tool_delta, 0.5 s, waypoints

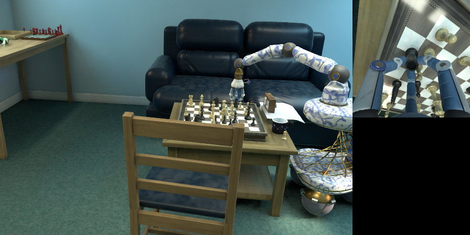R 441 731 2245, 0 100 0, -12 0 -99, 23, tips 0 -19 147, 18 10 146, -16 9 147. Base. Camera 839, 1 36 93, 100 -3 0

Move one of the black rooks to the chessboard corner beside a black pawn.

R506524430500500503485t500507497i490495496m510494494 B500500500
